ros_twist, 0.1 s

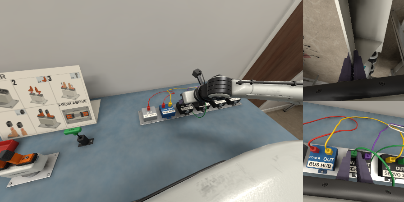R 455 -329 923, 57 -7 -82, -12 -99 0, 15. L 18 616 809, -21 -49 -85, 96 5 -27, 3. Base. Head -20 46. Camera 145 -27 1333, 65 -24 -72, -34 -94 0

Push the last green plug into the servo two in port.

right_twist: {linear: {x: 0.000, y: 0.000, z: -0.020}, angular: {x: 0.00, y: 0.00, z: 0.00}}
right_gripper: {position: 0.000}
left_twist: {linear: {x: 0.000, y: 0.000, z: 0.000}, angular: {x: 0.00, y: 0.00, z: 0.00}}
left_gripper: {position: 0.000}
cmd_vel: {linear: {x: 0.000, y: 0.000}, angular: {z: 0.00}}
head: {pan: 0.00, tilt: 0.00}
